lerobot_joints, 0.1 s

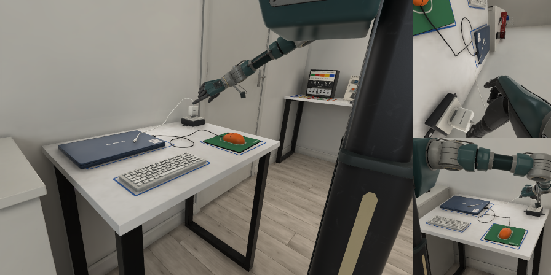R joints 63 77 -96 77 -9 32 17, 566 -428 888, 74 -9 -66, 11 99 -1, 72, tips 15 -13 123, 15 106 124, 6 43 78, -10 40 66, -22 39 60. Torso joints 749. Base. Camera -39 430 1027, 53 -80 -30, -82 -56 5
{"j1.pos": 63.2, "j2.pos": 76.6, "j3.pos": -95.9, "j4.pos": 76.7, "j5.pos": -9.0, "j6.pos": 32.0, "j7.pos": 16.5, "grip.pos": 75, "thumb_x.pos": 14.7, "thumb_y.pos": -12.7, "thumb_z.pos": 122.8, "index_x.pos": 15.2, "index_y.pos": 105.8, "index_z.pos": 123.6, "middle_x.pos": 6.1, "middle_y.pos": 43.5, "middle_z.pos": 78.1, "ring_x.pos": -9.9, "ring_y.pos": 39.9, "ring_z.pos": 65.7, "little_x.pos": -21.6, "little_y.pos": 38.9, "little_z.pos": 59.6, "t1.pos": 749.3, "forward.pos": 0.0, "left.pos": 0.0, "turn_left.pos": 0.0}

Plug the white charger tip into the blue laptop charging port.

{"j1.pos": 62.9, "j2.pos": 76.8, "j3.pos": -95.6, "j4.pos": 77.6, "j5.pos": -8.3, "j6.pos": 31.2, "j7.pos": 16.6, "grip.pos": 67, "thumb_x.pos": 14.7, "thumb_y.pos": -2.7, "thumb_z.pos": 124.8, "index_x.pos": 15.2, "index_y.pos": 100.8, "index_z.pos": 125.7, "middle_x.pos": 5.9, "middle_y.pos": 43.2, "middle_z.pos": 74.6, "ring_x.pos": -9.9, "ring_y.pos": 39.9, "ring_z.pos": 65.9, "little_x.pos": -20.9, "little_y.pos": 39.7, "little_z.pos": 58.7, "t1.pos": 749.3, "forward.pos": 0.0, "left.pos": 0.0, "turn_left.pos": 0.0}
